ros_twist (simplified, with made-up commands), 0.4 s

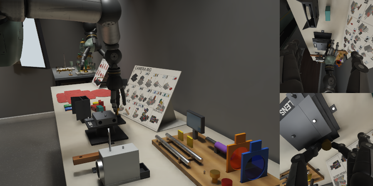R 485 118 100, -1 0 -100, 48 88 -1, 22, tips 0 -21 145, 23 83 143, 0 20 146, -23 78 145. L 453 354 279, -1 -48 -88, 100 0 -1, 126, tips 0 76 145, 23 -74 147, 0 -74 147, -23 -74 147. Base. Camera 207 -990 406, 33 92 -21, 94 -35 -5

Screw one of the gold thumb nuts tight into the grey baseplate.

right_twist: {linear: {x: 0.001, y: -0.001, z: 0.001}, angular: {x: -0.01, y: -0.02, z: -1.97}}
right_gripper: {position: 0.008}
right_thumb: {thumb_x: 0.000, thumb_y: 0.000, thumb_z: 0.000}
right_index: {index_x: 0.000, index_y: 0.000, index_z: 0.000}
right_middle: {middle_x: 0.000, middle_y: 0.000, middle_z: 0.000}
right_ring: {ring_x: 0.000, ring_y: 0.000, ring_z: 0.000}
left_twist: {linear: {x: 0.000, y: 0.000, z: 0.000}, angular: {x: 0.00, y: 0.00, z: 0.00}}
left_gripper: {position: 0.126}
left_thumb: {thumb_x: 0.000, thumb_y: 0.000, thumb_z: 0.000}
left_index: {index_x: 0.000, index_y: 0.000, index_z: 0.000}
left_middle: {middle_x: 0.000, middle_y: 0.000, middle_z: 0.000}
left_ring: {ring_x: 0.000, ring_y: 0.000, ring_z: 0.000}
cmd_vel: {linear: {x: 0.000, y: 0.000}, angular: {z: 0.000}}
